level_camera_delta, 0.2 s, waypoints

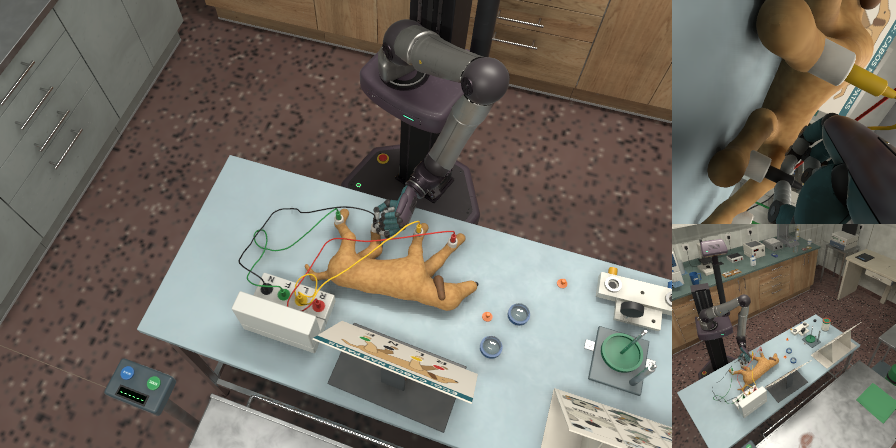R -11 1484 793, -96 28 -11, 11 1 -99, 2, tips 17 34 106, 19 57 108, 6 45 63, -10 43 56, -22 42 51. Camera 1547, -6 88 47, 100 7 0

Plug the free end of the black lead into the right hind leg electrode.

R499500500500500500511t500492500i499508500m500500505r500498505l500499502
